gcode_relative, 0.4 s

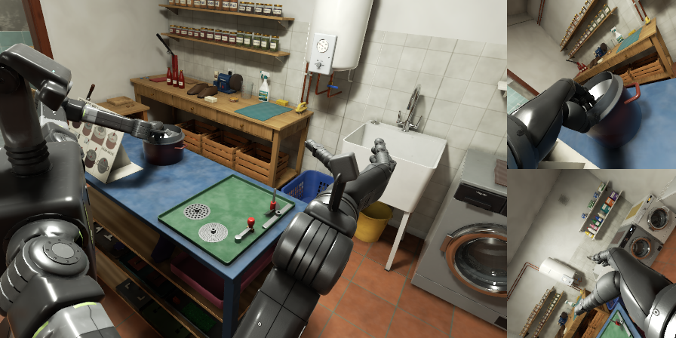R 488 -332 1399, 35 92 15, 93 -36 1, 96, tips 15 -12 123, 21 106 124, 4 106 125, -13 107 122, -28 104 102. L 372 676 1003, 21 43 -88, -44 -76 -48, 12, tips 16 -32 123, 21 -60 125, 5 -58 124, -12 -60 121, -28 -56 108. Base. Camera 135 -651 1591, 43 76 -48, 89 -46 8

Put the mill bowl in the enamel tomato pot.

T2 G91 G1 X0.6 Y-0.5 Z8.9 A0.0 B0.0 C0.0 S15.7
T2 M100 (thumb) 0.3 -1.4 0.9
T2 M100 (index) -0.2 1.3 0.7
T2 M100 (middle) 0.0 -0.8 1.0
T2 M100 (little) 0.2 -4.4 0.3
